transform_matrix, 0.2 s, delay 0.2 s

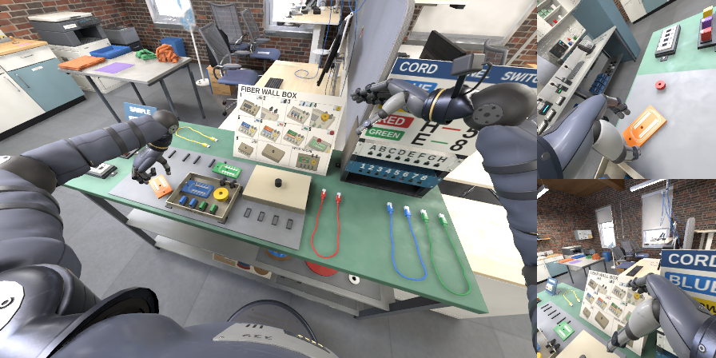R 586 -114 333, 12 75 -65, 95 11 30, 96, tips 15 -12 123, 21 106 124, 4 106 125, -13 107 122, -28 104 102. L 467 509 73, -1 1 -100, 66 -75 -1, 60, tips 15 -9 124, 24 -84 125, 6 -85 126, -10 -40 66, -22 -39 59. Base. Camera 126 16 562, 64 14 -76, 21 -98 0
right matrix: -0.294 0.949 0.117 0.586 0.656 0.111 0.747 -0.114 0.696 0.296 -0.655 0.333; gripper: 0.096; thumb: 0.015 -0.012 0.123; index: 0.021 0.106 0.124; middle: 0.004 0.106 0.125; ring: -0.013 0.107 0.122; little: -0.028 0.104 0.102
left matrix: 0.749 0.662 -0.011 0.467 0.662 -0.749 0.007 0.509 -0.004 -0.013 -1.000 0.073; gripper: 0.060; thumb: 0.015 -0.009 0.124; index: 0.024 -0.084 0.125; middle: 0.006 -0.085 0.126; ring: -0.010 -0.040 0.066; little: -0.022 -0.039 0.059
base: 0.000 0.000 0.000

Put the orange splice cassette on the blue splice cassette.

right matrix: -0.294 0.949 0.116 0.586 0.656 0.111 0.747 -0.114 0.696 0.296 -0.655 0.333
left matrix: 0.592 0.806 -0.012 0.466 0.806 -0.592 0.003 0.523 -0.004 -0.012 -1.000 0.059; thumb: 0.015 -0.010 0.124; index: 0.024 -0.085 0.125; little: -0.021 -0.039 0.059
